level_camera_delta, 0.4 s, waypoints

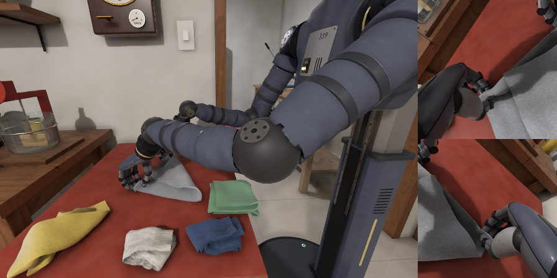R -182 347 720, 3 100 0, -100 3 -2, 3, tips 17 43 120, 21 61 124, 4 63 124, -13 61 122, -28 63 109. L -224 347 528, 2 100 -1, 90 -3 -43, 4, tips 17 -43 121, 20 -61 124, 4 -62 124, -13 -61 122, -28 -63 110. Base. Camera 1161, -1 35 94, 100 3 0

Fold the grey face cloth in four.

R505504501500500499497t500506497i500492498m500496499r500497500l500498500 L505504496499500499496t500492497i500508498m500504499r500503500l500502500
